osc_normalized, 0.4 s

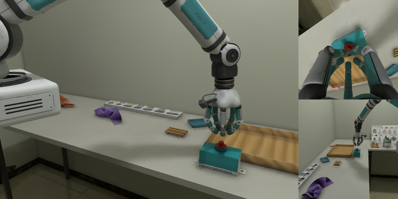R 635 -271 142, 7 -3 -100, 87 48 5, 26, tips 0 -22 146, 22 -8 145, 13 18 146, -12 16 145, -19 -6 146. Camera -15 -632 453, 63 72 -28, 75 -66 -1

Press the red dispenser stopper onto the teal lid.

[0.001, -0.001, 0.200, -0.192, -0.398, 0.000, 0.18, 0.000, -0.094, 0.001, 0.089, -0.028, 0.002, 0.051, 0.071, 0.000, -0.057, 0.082, 0.005, -0.086, -0.027, 0.001]
